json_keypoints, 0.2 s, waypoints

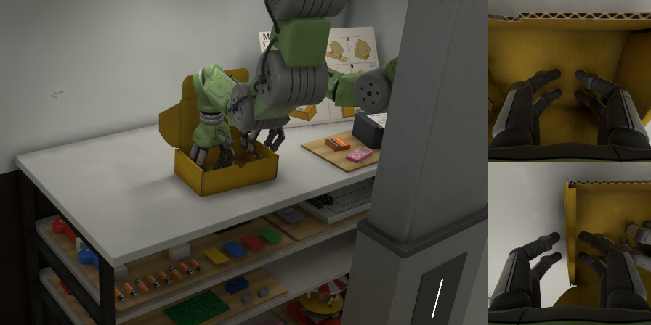R 493 -109 48, 1 11 -99, 10 99 11, 28, tips 18 -22 146, 18 22 146, -18 22 146, -18 -22 146. L 505 38 16, 1 -8 -100, 11 99 -8, 20, tips 19 15 143, 18 -21 146, -18 -21 147, -18 16 144. Base. Camera -706 965 826, 68 -58 -45, -62 -78 8
{"right": {"points": [491.1, -121.9, 167.0, 490.4, -132.6, 45.1, 495.0, -85.6, 50.2], "thumb": [18.3, -21.7, 146.3], "index": [18.4, 21.8, 146.2], "middle": [-18.4, 21.9, 146.3], "ring": [-18.4, -21.8, 146.2]}, "left": {"points": [504.1, 47.7, 135.5, 507.2, 57.4, 14.3, 502.9, 17.6, 17.6], "thumb": [19.2, 14.9, 143.3], "index": [18.4, -21.2, 146.1], "middle": [-18.4, -21.0, 146.5], "ring": [-18.4, 16.1, 144.2]}, "base": [0.0, 0.0, 0.000]}

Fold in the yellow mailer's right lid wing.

{"right": {"points": [491.4, -123.5, 206.8, 490.4, -132.8, 84.8, 495.1, -85.4, 90.5], "thumb": [18.3, -22.0, 146.4], "index": [18.4, 22.0, 146.1], "middle": [-18.4, 22.0, 146.2], "ring": [-18.4, -22.1, 146.3]}, "left": {"points": [501.5, 49.7, 123.4, 503.6, 60.0, 1.8, 498.9, 16.1, 6.1], "thumb": [18.8, 20.7, 146.3], "index": [18.4, -20.2, 145.9], "middle": [-18.4, -21.2, 146.6], "ring": [-18.4, 20.6, 146.4]}, "base": [0.0, -0.1, 0.000]}
